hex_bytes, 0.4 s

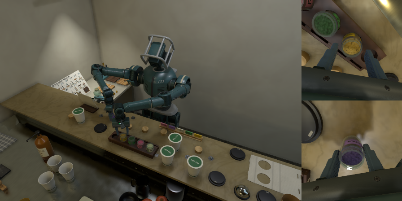R -333 1015 1230, -1 100 1, -4 -1 100, 47. L -211 968 985, 1 100 1, -100 1 -5, 56. Base. Camera 1063, -1 58 81, 100 2 0

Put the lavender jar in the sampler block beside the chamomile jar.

8007FB7F9800800800A867FF7FD75C8008008007DA800800800
